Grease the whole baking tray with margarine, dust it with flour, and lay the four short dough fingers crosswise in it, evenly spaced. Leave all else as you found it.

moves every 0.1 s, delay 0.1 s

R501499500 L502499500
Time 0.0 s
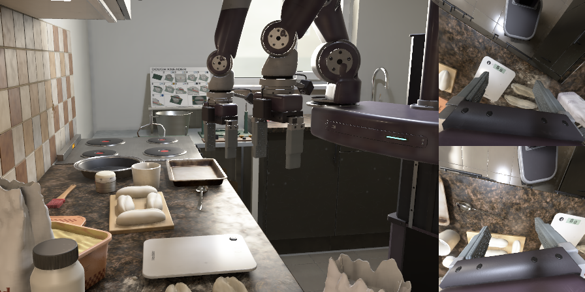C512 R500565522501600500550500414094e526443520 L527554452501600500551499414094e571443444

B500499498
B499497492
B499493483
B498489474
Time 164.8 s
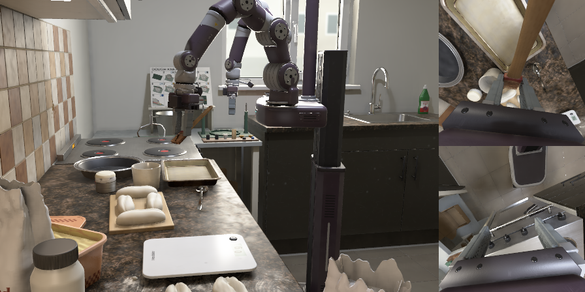C512 R518568765499600496492496400094e544448749 L470564588495600493578500437035e516459616

R512495524
R509496516503501500500
hold
R503499503
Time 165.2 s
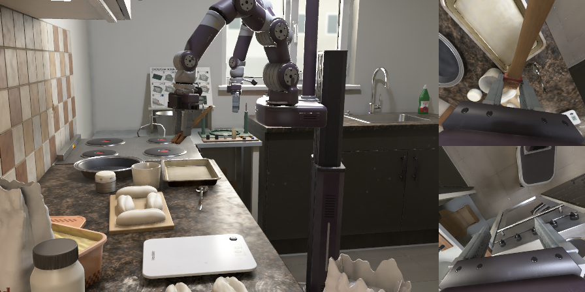C512 R522567773499600501490500401094e547448750 L470564588495600493578500437035e516459616

R501499501501500499500
hold
hold
hold
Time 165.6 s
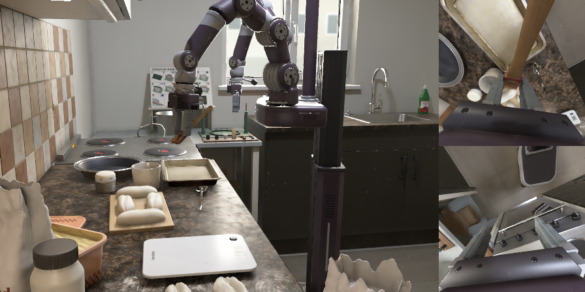C512 R522566773500600501490501401094e547448750 L470564588495600493578500437035e516459616

hold
L502499500
L502499499
hold
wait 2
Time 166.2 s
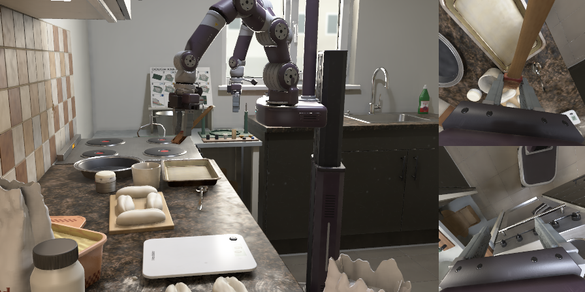C512 R522566773500600501490501401094e547448750 L470564587495600493578500437035e516459616

B500500498
B498501490
B496502478
B494503467
B492505456
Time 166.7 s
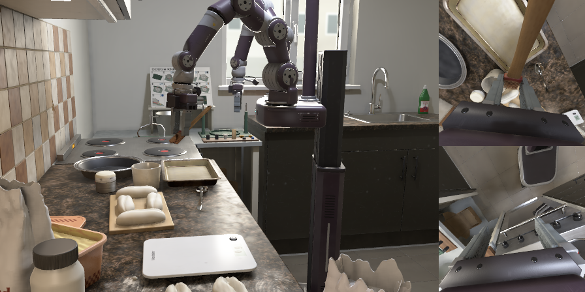C512 R527567774500600501486501401094e552448750 L467565591495600493575500434035e514458619

B490506446
B489507438
B488508432
R501500500 B487509425
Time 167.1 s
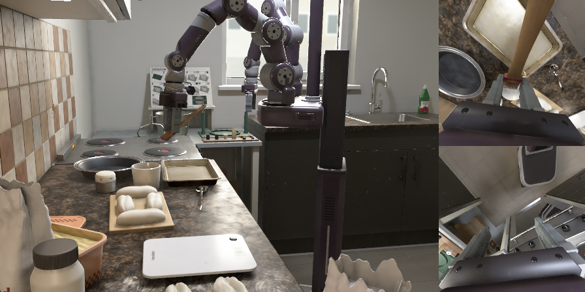C512 R546566778500600501469501405094e568448750 L457564607494600494563500422035e507459627

B487509422
B486509419
B486509420
B486508422
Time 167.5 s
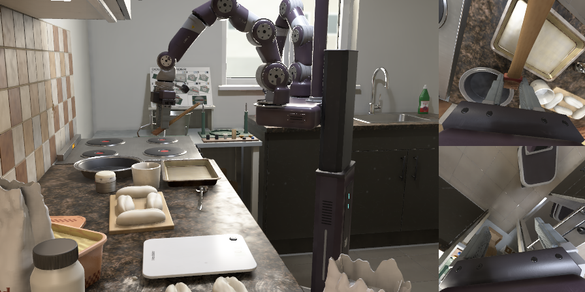C512 R574567778500600501448501414094e589448745 L447565632493600496543500410035e501459640

B487508425
B488508430
B489507437
B490506446
